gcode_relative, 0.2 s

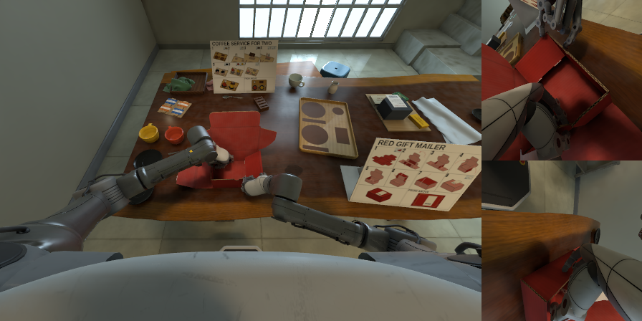R 457 -55 79, 77 1 -64, -30 89 -34, 42, tips 12 11 131, 17 90 132, 7 47 80, -11 44 71. L 554 117 28, 10 32 -94, -8 95 31, 0, tips 15 -27 127, 22 -46 129, 5 -41 109, -17 -125 127. Base. Head 0 57. Camera 119 0 757, 54 0 -84, 0 -100 0

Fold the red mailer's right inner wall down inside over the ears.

T1 G91 G1 X0.0 Y0.0 Z0.0 A0.0 B0.0 C0.0 S26.5
T1 M100 (thumb) 0.0 -1.1 -0.1
T1 M100 (index) -0.4 1.1 0.1
T2 G91 G1 X0.0 Y0.0 Z0.0 A0.0 B0.0 C0.0 S72.2
T2 M100 (thumb) -4.3 24.2 4.4
T2 M100 (index) 1.8 -39.4 2.4
T2 M100 (middle) 0.5 -47.4 18.7
T2 M100 (ring) 0.1 9.6 3.5
